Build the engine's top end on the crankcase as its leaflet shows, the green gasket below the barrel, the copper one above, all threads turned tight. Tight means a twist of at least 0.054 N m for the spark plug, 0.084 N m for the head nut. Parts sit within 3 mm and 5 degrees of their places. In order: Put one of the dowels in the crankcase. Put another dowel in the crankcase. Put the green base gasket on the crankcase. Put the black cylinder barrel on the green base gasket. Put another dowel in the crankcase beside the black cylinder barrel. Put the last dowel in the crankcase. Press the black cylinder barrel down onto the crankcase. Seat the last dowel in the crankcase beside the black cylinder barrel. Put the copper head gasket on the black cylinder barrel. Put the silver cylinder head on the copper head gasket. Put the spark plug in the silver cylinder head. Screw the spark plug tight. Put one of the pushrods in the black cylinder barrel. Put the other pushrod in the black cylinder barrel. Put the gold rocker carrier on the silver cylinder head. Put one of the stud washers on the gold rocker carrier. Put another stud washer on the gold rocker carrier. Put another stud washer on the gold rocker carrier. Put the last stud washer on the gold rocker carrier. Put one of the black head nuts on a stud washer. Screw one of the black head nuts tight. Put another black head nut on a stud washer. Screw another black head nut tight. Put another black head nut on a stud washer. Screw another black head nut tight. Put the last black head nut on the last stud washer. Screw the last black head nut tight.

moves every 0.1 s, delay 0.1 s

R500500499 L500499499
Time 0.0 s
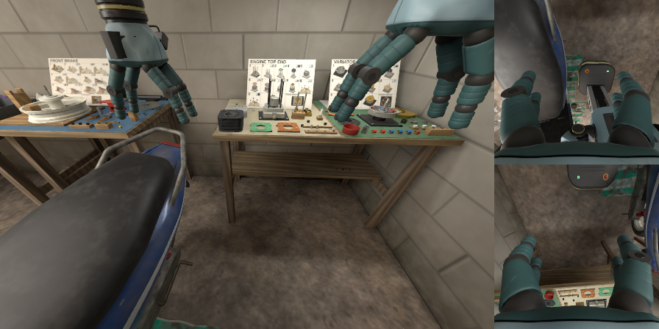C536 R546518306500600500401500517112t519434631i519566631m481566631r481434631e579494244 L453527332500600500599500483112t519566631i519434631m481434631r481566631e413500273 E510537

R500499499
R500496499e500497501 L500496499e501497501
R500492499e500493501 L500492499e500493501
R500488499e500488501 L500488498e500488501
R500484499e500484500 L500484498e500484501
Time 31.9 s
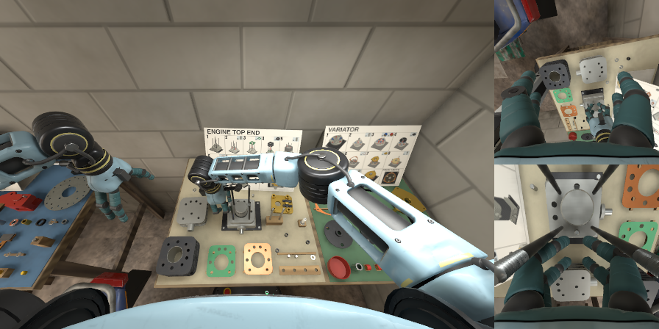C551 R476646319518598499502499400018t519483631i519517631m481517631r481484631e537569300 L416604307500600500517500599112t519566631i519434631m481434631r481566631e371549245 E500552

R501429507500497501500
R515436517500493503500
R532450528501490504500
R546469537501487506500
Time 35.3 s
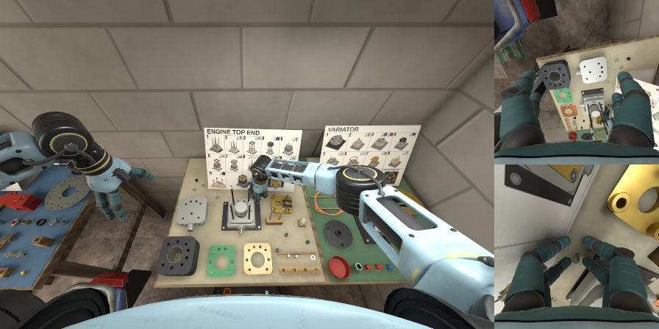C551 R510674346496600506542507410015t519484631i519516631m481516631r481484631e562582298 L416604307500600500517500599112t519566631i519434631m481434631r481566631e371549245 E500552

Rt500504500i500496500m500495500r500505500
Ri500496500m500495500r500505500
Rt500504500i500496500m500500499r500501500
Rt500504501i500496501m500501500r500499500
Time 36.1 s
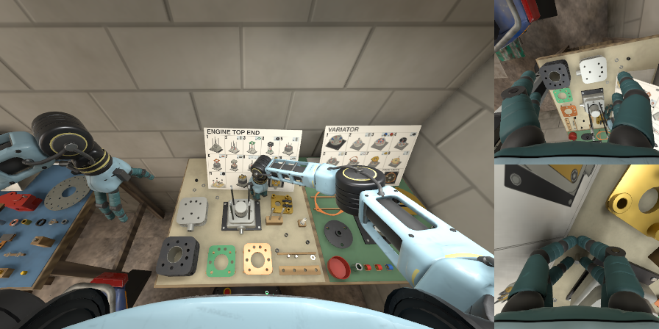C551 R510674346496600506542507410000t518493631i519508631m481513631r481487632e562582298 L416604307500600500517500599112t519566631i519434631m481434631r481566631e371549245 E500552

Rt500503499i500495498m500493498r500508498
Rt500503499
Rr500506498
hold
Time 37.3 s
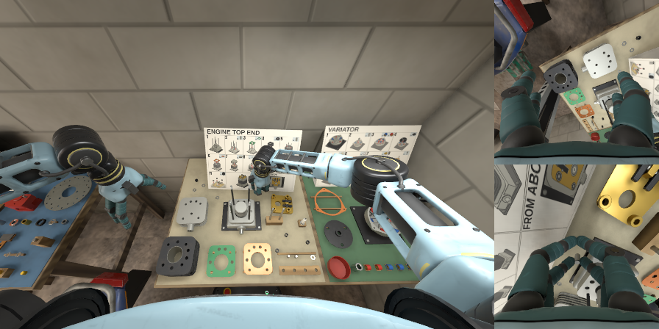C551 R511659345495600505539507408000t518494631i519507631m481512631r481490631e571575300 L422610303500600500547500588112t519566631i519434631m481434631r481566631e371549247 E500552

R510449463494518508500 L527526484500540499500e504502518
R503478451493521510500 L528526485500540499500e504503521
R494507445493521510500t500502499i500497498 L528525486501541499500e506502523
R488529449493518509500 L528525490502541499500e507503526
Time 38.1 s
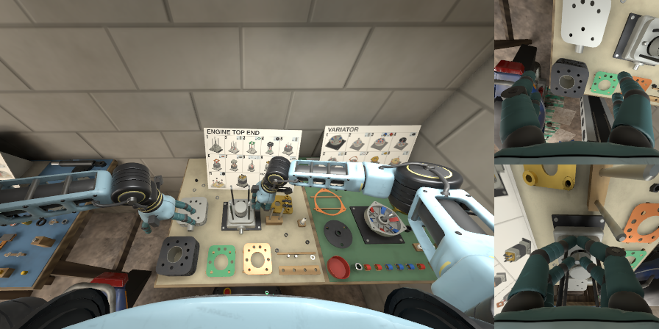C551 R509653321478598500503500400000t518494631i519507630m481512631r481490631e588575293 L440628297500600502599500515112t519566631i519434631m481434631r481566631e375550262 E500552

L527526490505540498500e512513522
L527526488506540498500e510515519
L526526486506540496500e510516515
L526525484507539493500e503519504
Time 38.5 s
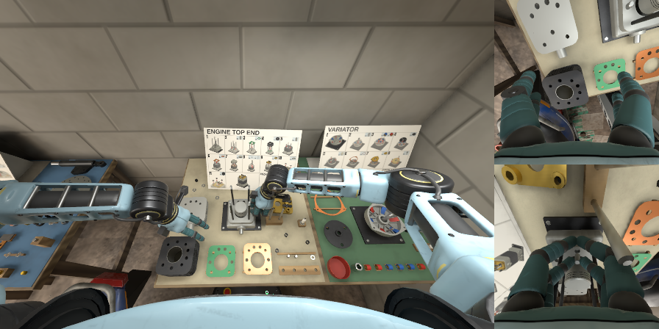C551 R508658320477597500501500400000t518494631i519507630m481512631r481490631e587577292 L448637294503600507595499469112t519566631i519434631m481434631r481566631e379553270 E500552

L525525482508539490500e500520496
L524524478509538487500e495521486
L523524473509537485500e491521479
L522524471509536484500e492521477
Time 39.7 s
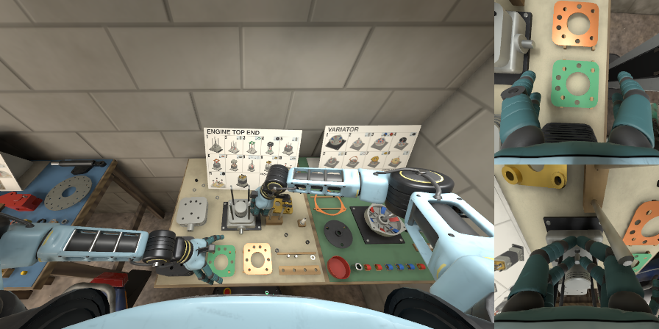C551 R508658320477597500501500400000t518494631i519507630m481512631r481490631e587577293 L471663276553585501504499400112t519566631i519434631m481434631r481566631e381572266 E500552

hold
hold
L500501500
hold
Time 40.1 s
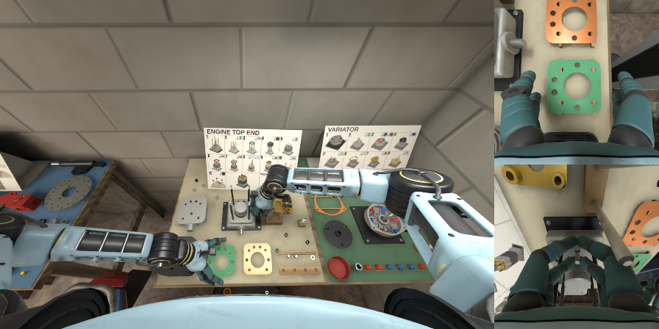C551 R508658320477597500501500400000t518494631i519507630m481512631r481490631e587577293 L472668276555584500501500400112t519566631i519434631m481434631r481566631e382575267 E500552

hold
R500502499 L500500499
R500504499
R500506499
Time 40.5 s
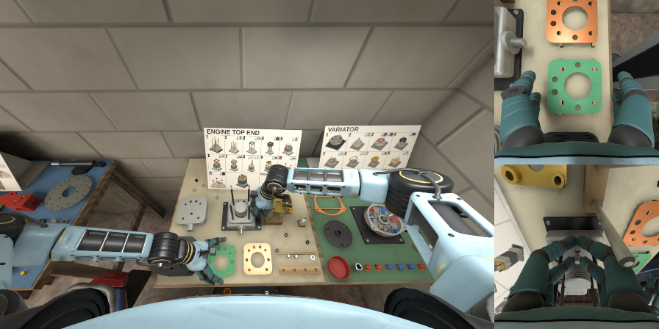C551 R508658320477597500501500400000t518494631i519507630m481512631r481490631e587577293 L471668276555584500501500400112t519566631i519434631m481434631r481566631e382575267 E500552

R501507499
R501507499
R500506499
R498505499
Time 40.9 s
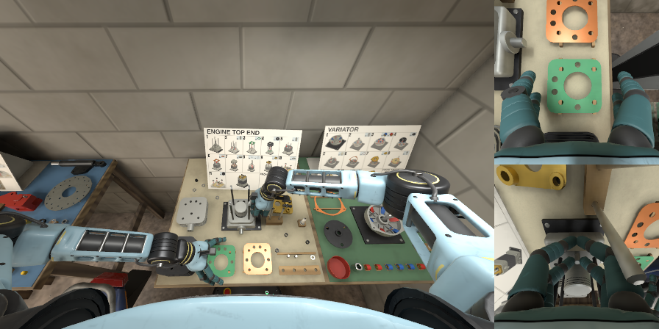C551 R508660320477597500501500400000t518494631i519507630m481512631r481490631e586578292 L471668276555584500501500400112t519566631i519434631m481434631r481566631e382575267 E500552

R497505498
hold
hold
R500500499
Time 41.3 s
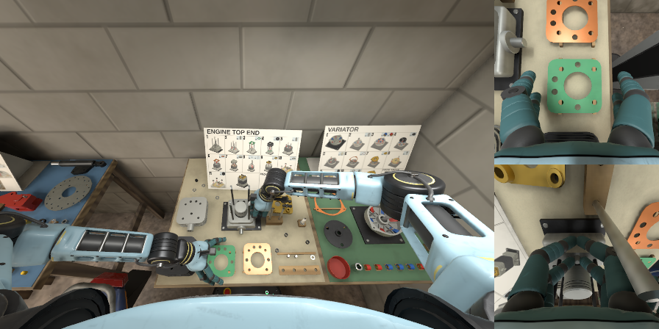C551 R507662320477597500501500400000t518494631i519507630m481512631r481490631e585579292 L471668276555584500501500400112t519566631i519434631m481434631r481566631e382575267 E500552

hold
hold
L500506500
L500512502
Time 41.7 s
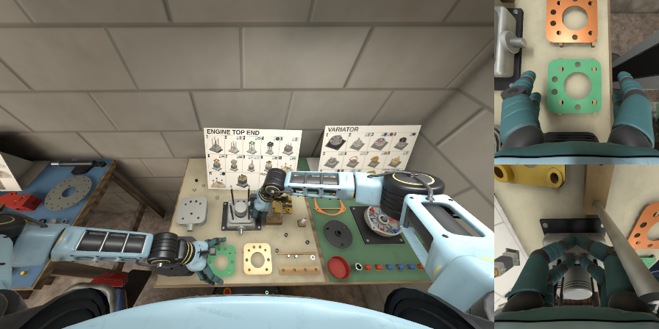C551 R507662320477597500501500400000t518494631i519507630m481512631r481490631e585580292 L471668276555584500501500400112t519566631i519434631m481434631r481566631e382575267 E500552

L500517501
L500517500
L500512499
L500506499501499501500
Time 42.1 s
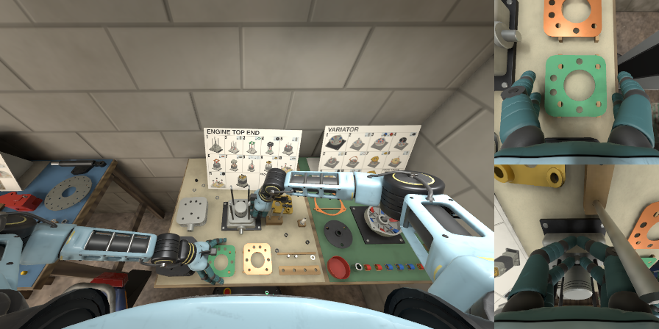C551 R507662320477597500501500400000t518494631i519507630m481512631r481490631e585579292 L471673277555584500501499400112t519566631i519434631m481434631r481566631e384577268 E500552

hold
Lt500494500i500506500m500506500r500494500
Lt500493501i500505501m500505501r500495501
Lt500495502i500508503m500508503r500492503
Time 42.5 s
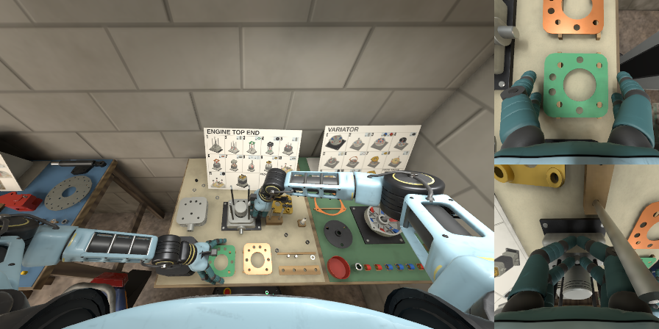C551 R507662320477597500501500400000t518494631i519507630m481512631r481490631e585579292 L471674277554584501502500400111t519563631i519436631m481436631r481564631e384579268 E500552

Lt500493502i500512503m500512503r500488503
Li500511502
Lr500489502
hold
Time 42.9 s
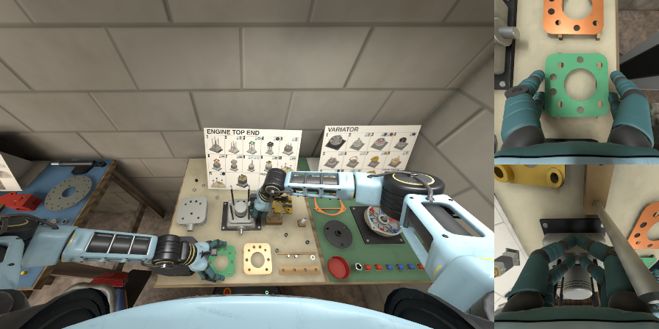C551 R507662320477597500501500400000t518494631i519507630m481512631r481490631e585580293 L471674277554584501502500400092t519556633i519447634m481441633r481559633e384578267 E500552

Lt500499500i500502500m500509501r500491501
hold
Lr500491502
Lr500491502
hold
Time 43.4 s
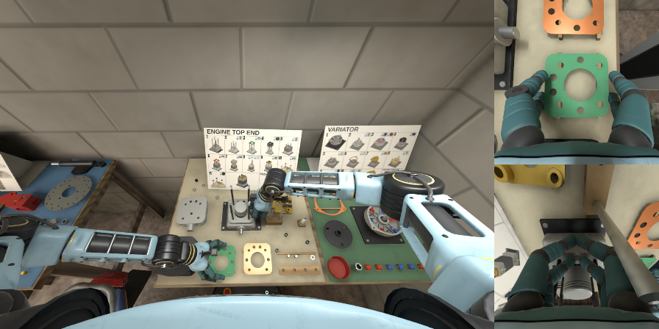C551 R507662320477597500501500400000t518494631i519507630m481512631r481490631e585580292 L471674277554584501502500400088t519554633i519450634m481442632r481559632e384578267 E500552

Lm500508502
hold
hold
hold
hold
hold
hold
hold
hold
hold
hold
hold
hold
hold
hold
Rt500501499
hold
hold
hold
hold
hold
hold
hold
hold
hold
hold
hold
Rt500502500
hold
Ri500496499
Rt500502499
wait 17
L500499499
Rt500501499i500498499m500495498r500505498 L500489499
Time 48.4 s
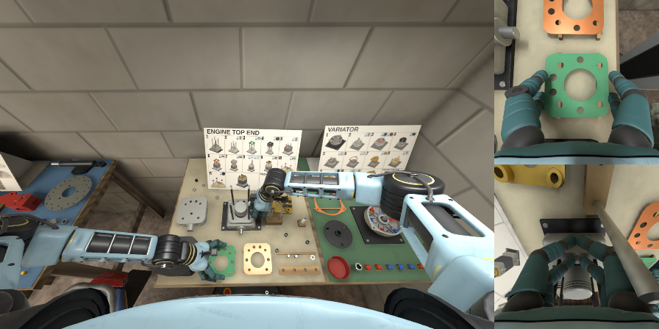C551 R507662320477597500501500400000t518493631i519506631m481512631r481490631e585580292 L471674277554584501502500400088t519554633i519450634m481442632r481559632e384578267 E500552

R500498499t500496500i500504500m500499499r500500499 L501477500
R500491499t500491500i500509500m500503499r500496499 L502462503500500499500
R500482499t500491501i500510501m500504500r500494500e504489503 L504451506500500498500
R502471500i500507501m500504500 L505440511500500497500
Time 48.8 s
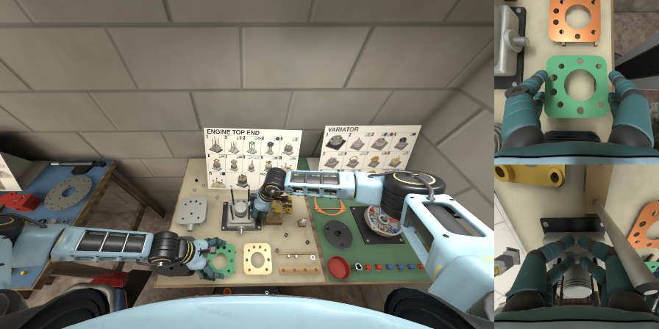C551 R507661320477597500501500400007t518488631i519511631m481513631r481488631e585579292 L471666277554584502502500400088t519554633i519450634m481442632r481558632e382575266 E500552

R503462499 L507432516500501496500
R507450500500500499500i500501500m500501500 L509428519500501496500
R512442499500500498500 L510426522500501495500e492468495
R522439499500500496500 L510428526500500495500
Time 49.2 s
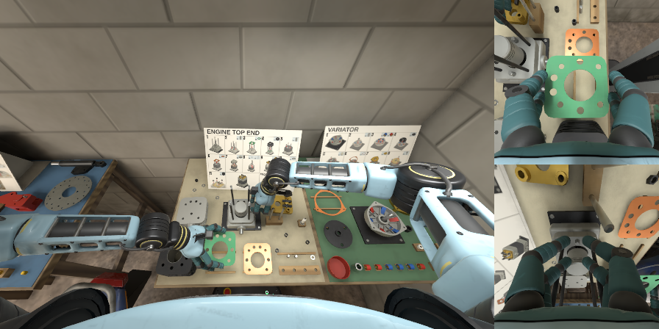C551 R508648320478597500501500400016t518484631i519516631m481516631r481484631e589574293 L473644283557582502502500400088t519554633i519450634m481442632r481558632e378565264 E500552

R532442499499500493500 L511431532500500494500
R547456499499500490500 L515436537500500492500
R558473500499500488500 L521443542500501490500
R561488500499500488500 L525457552500501487500
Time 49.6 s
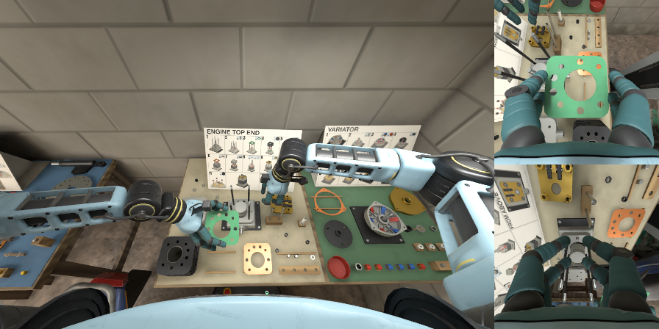C551 R520630320485599501501501400016t518484631i519516631m481516631r481484631e596564292 L477622294563578502502500400088t519554633i519450634m481442632r481558632e376556263 E500552

R557496500499500489500e523487482 L527472561500500486500
R547501499499499490500 L526486563500500486500
R535504499499499492500 L523497557501500487500
R521504499 L515508540501499490500
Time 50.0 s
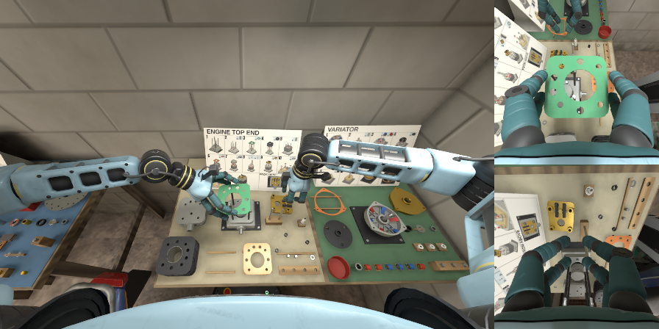C551 R537629320497600500501500400016t518484631i519516631m481516631r481484631e605559285 L485613313573568500501499400088t519554633i519450634m481442632r481558632e381555273 E500552

L508516521
L503515508e506506507
L501509501e503501504
Le502501502
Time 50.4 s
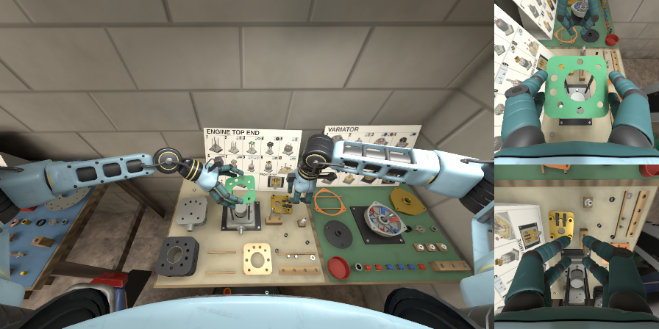C551 R541629320500600499502499400016t518484631i519516631m481516631r481484631e607559283 L488617321578563501501499400088t519554633i519450634m481442632r481558632e385559279 E500552

hold
hold
hold
hold
hold
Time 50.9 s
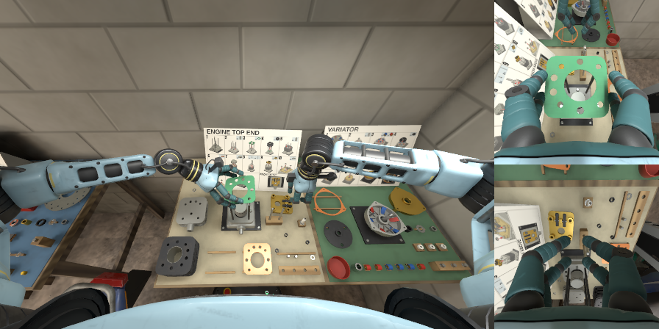C551 R541630320500600499502499400016t518484631i519516631m481516631r481484631e607559283 L488617321578563501502500400088t519554633i519450634m481442632r481558632e385560279 E500552

hold
R499500499
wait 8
L500502499
L500505499500501501500
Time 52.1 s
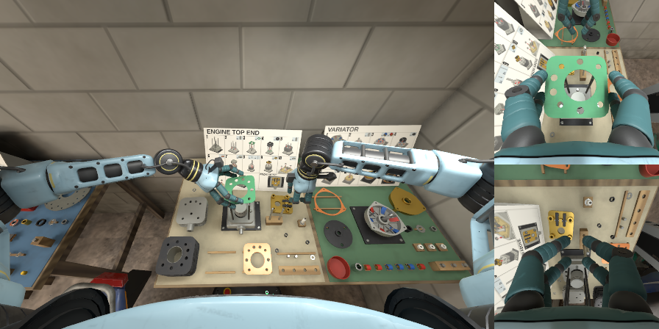C551 R541630320500600499502499400016t518484631i519516631m481516631r481484631e606559283 L488618321578563501502500400088t519554633i519450634m481442632r481558632e385560279 E500552

L500507500
L500507500500501502500
L500506500
L500505499
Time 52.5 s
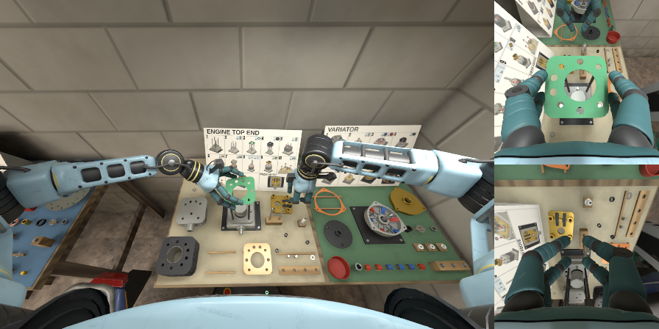C551 R541630320500600499502499400016t518484631i519516631m481516631r481484631e606559283 L488620321577564500501500400088t519554633i519450634m481442632r481558632e386560279 E500552

L500505498
L500506498
L500506499
L500507499
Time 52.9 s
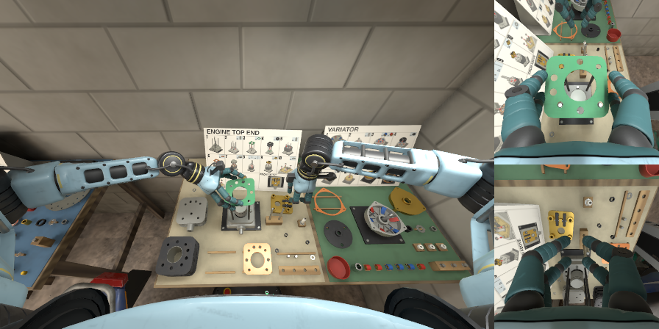C551 R541630320500600499502499400016t518484631i519516631m481516631r481484631e606559283 L488622321576565500501500400088t519554633i519450634m481442632r481558632e386561280 E500552

L500507499
L500507499
L500507499
L500507499
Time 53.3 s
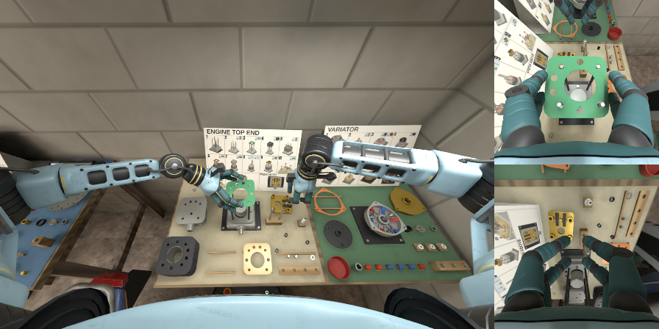C551 R541630320500600499502499400016t518484631i519516631m481516631r481484631e606559283 L488624321576565500501500400088t519554633i519450634m481442632r481558632e387562280 E500552

hold
hold
hold
hold
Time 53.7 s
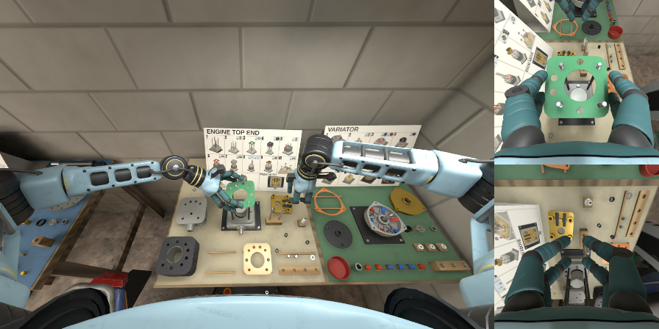C551 R541630320500600499502499400016t518484631i519516631m481516631r481484631e606559283 L488626321576565500501500400088t519554633i519450634m481442632r481558632e387563280 E500552

hold
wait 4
L500512498
L500524498
L500536499
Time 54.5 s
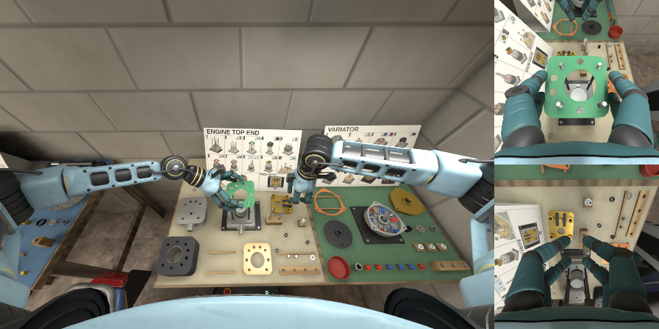C551 R541630320500600499502499400016t518484631i519516631m481516631r481484631e606559283 L488627321576565500501500400088t519554633i519450634m481442632r481558632e387564280 E500552

L499542499e510520504
L499546499
L499547499
L500546499
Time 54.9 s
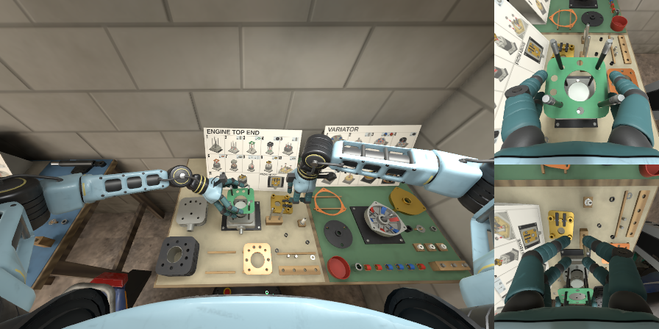C551 R541630320500600499502499400016t518484631i519516631m481516631r481484631e606559284 L488639321577564500500499400088t519555633i519450634m481442632r481558632e390570281 E500552

L501543499
L501536499t500499500
L501527499e509521495
L500520499r500492502e507518494
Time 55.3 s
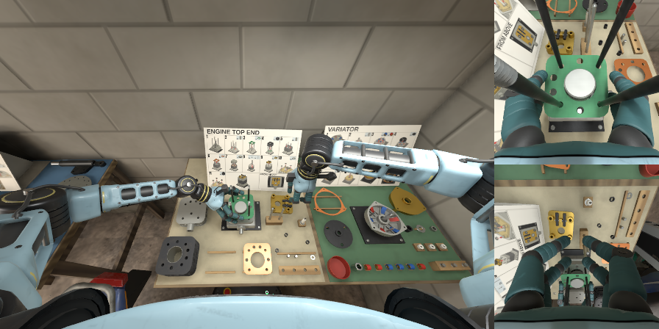C551 R541629320500600499502499400016t518484631i519516631m481516631r481484631e606559284 L488654321577564500500499400089t519555633i519450634m481442632r481558632e394579281 E500552

L500516499m500506501r500494501
Lm500502500r500498500
Lt500501500i500499500m500499500r500501500
L501502499t500504500i500496500m500497500r500504500
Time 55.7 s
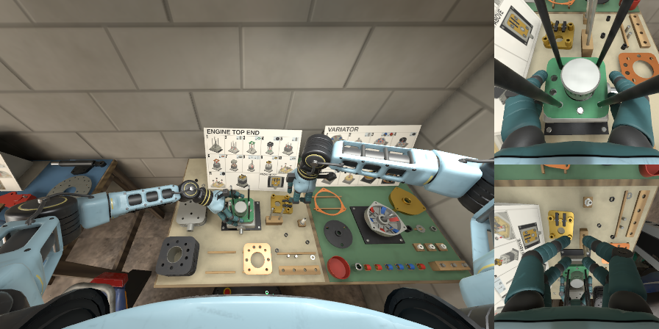C551 R541630320500600499502499400016t518484631i519516631m481516631r481484631e606559284 L488660321577564500501500400088t519555633i519450634m481441632r481558632e396584279 E500552

Lt500505501i500495501m500497501r500504501
hold
Lt500502500
Li500499500
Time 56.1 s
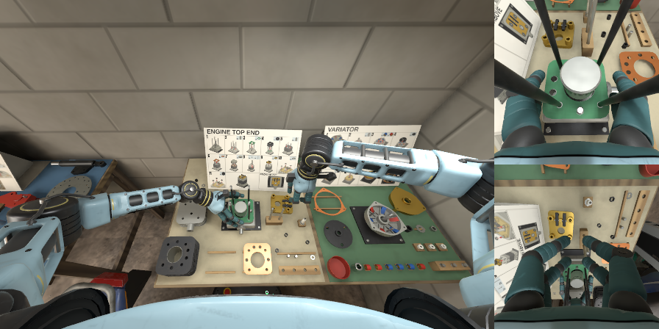C551 R541630320500600499502499400016t518484631i519516631m481516631r481484631e607559284 L488660321576564500501500400099t519561633i519446635m481438632r481563632e396584279 E500552

hold
Lt500499501
hold
Lt500498501
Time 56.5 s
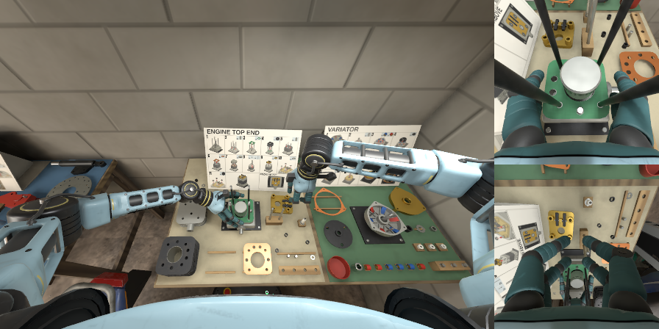C551 R541630320500600499502499400016t518484631i519516631m481516631r481484631e606559284 L488660321576564500501500400101t519562633i519445635m481438633r481563633e396584279 E500552

hold
Lt500497501
hold
R501502494500499500500t500498500i500503500m500502500r500498500 L496497500
R503507486500496500500 L488492500
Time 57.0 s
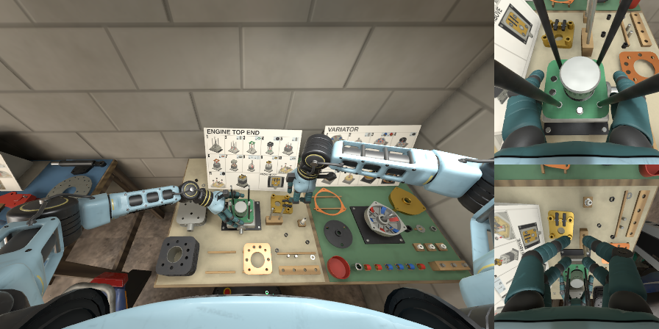C551 R541630320500600499502499400016t518484631i519516631m481516631r481484631e607559284 L488660321576564500501500400099t519560633i519445635m481437633r481563633e396584279 E500552

R506515475501493500500 L476485500
R507523463501489500500 L463478499
R506529453500486500500m500501500 L455475494498495502500t500495497i500502496m500508498r500491498
R503533445500483499500 L453476486494487506500
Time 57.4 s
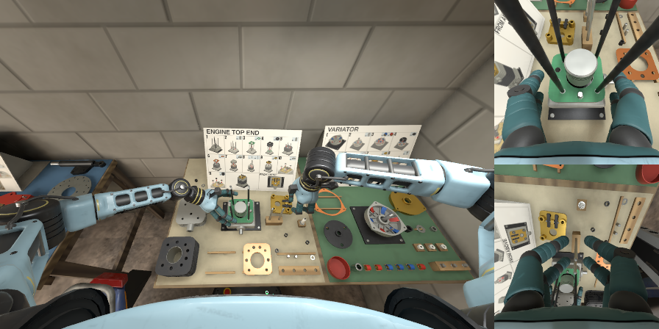C551 R542635312500600500511500401021t518482631i519519631m481518631r481482631e609560280 L479656321576565501501500400098t519559634i519445635m481438633r481563633e391581276 E500552

R497535442500482499500 L458482476490479510500t500496497i500503497m500508498
R491537442500481500500e499516496 L467489469486472513500t500492499i500507499m500509499r500492499
R485538444500481500500 L475493465484468514500t500489500i500510500m500511500r500489500
R479539447500481500500 L480495464484466515500t500488500i500511500m500512500r500488500
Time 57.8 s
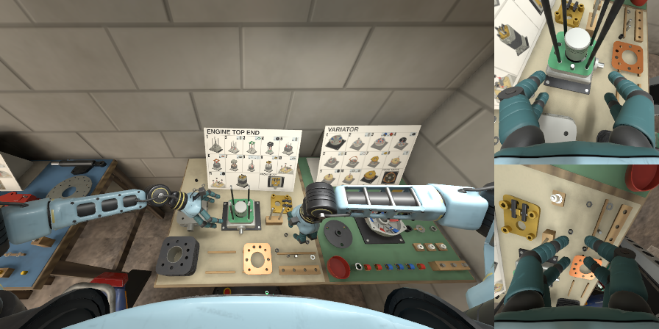C551 R542647294501600500531500405021t519482631i519519631m481519631r481482631e611565276 L466651314566574510526490404085t519551631i519450631m481448631r481552631e381570268 E500552

R477539455500482500500 L482495464484466515500t500490500i500510500m500512500r500489500
R478539464500485500500 L482496465484465516500t500499500i500502500m500503500r500498500
R484536476500490500500 L481496466485464516500t500495500i500508500m500509500r500492500
R491531486 L480496467485464516500t500499500i500501500m500501500r500499500
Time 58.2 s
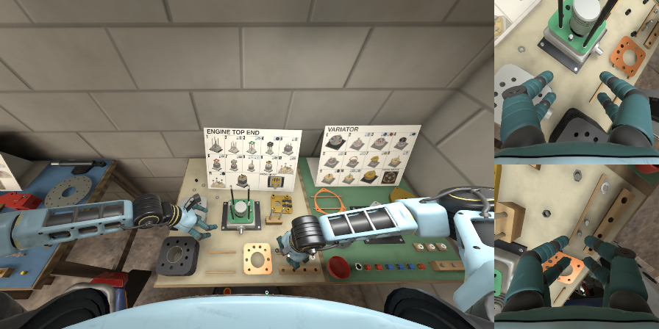C551 R534660280501600500549500413021t518482631i519519631m481519631r481482631e605574280 L459650302547587517562481424066t519541631i519459632m481459631r481542631e376565261 E500552

R497523494500498501500 L480496467485464516500t500495499i500506499m500507499r500493499
L480496467484465517500t500500499i500500499m500501500r500500499
L480497468483465517500t500496499i500506499m500506499r500494499
L480497472483465517500t500501500i500499500m500499500r500501500
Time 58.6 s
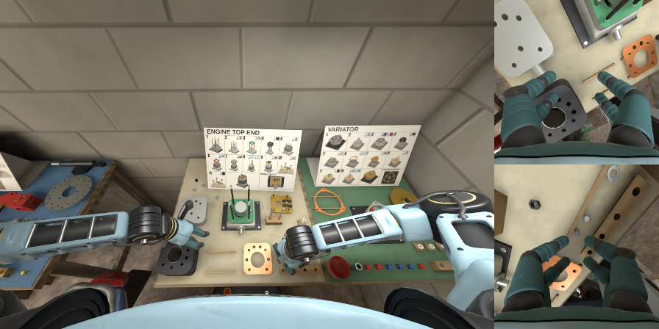C551 R533667278501600500551500414021t518482631i519519631m481519631r481482631e601580281 L452649292524596516589485458058t519538631i519463631m481463631r481538631e375564257 E500552

L482501473484467516500
L484506472487472514500
L489513475490480511500
L493520482494488507500
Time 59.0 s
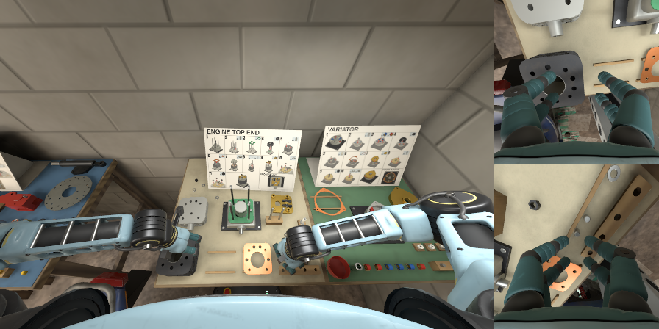C551 R533668278500600500551500414021t518482631i519519631m481519631r481482631e602580280 L445650283504600504600496494059t519538631i519463631m481463631r481538631e376566259 E500552

L497520490
L499514496
hold
hold
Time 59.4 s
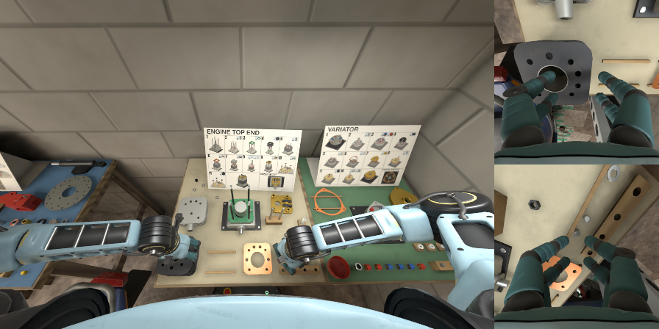C551 R533668278500600500551500414021t518482631i519519631m481519631r481482631e602580280 L444655279500600500600500502059t519538631i519462631m481463631r481538631e377570260 E500552

hold
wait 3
L500506499
L500513499
L500518499
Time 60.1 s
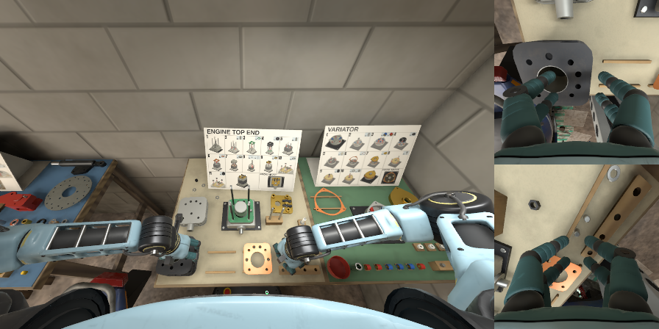C551 R533668278500600500551500414021t518482631i519519631m481519631r481482631e602580280 L444656280500600500600500501059t519538631i519462631m481463631r481538631e377570260 E500552

L500518500e505505508
L500513500e503503506
hold
Lm500499500
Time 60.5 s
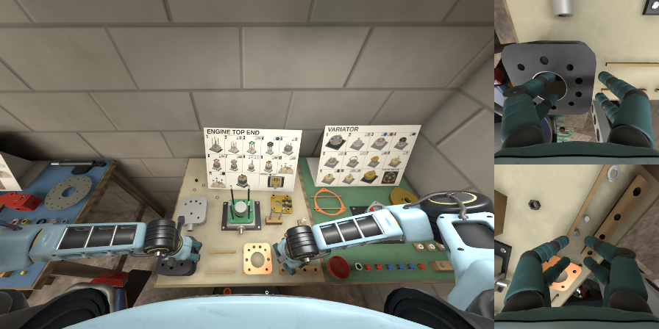C551 R533668278500600500551500414021t519482631i519519631m481519631r481482631e602580280 L444662280499600500600501501059t519538631i519462631m481463631r481538631e379572262 E500552

Lt500494500i500506500m500506500r500494500
Lt500488500i500512500m500512500r500488500
Lt500488500i500512500r500488500
Li500512500m500512500r500488500
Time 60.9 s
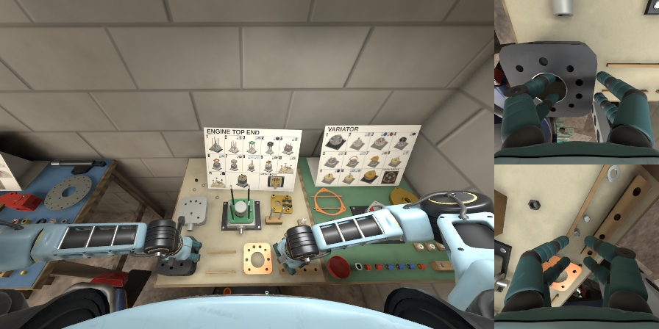C551 R533667278500600500551500414021t518482631i519519631m481519631r481482631e602580280 L444662280499600500600501502052t519533631i519465631m481465631r481534631e379572263 E500552

Lt500494499i500509499m500509499r500491499
Lt500482494i500529491m500528491r500472491
Lt500470488i500545479m500544479r500457479
Lt500467486i500549474m500548475r500452474
L500499499t500467486i500549474m500548475r500452474
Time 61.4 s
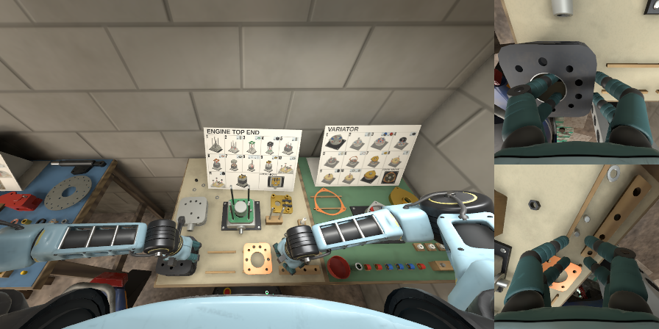C551 R533667278500600500551500414021t519482631i519519631m481519631r481482631e602580280 L444662280500600500600500501045t519530630i519469631m481469631r481530631e379572263 E500552

Li500548475
Lt500468487
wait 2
L500487499
L500475500
L504460505500496500500
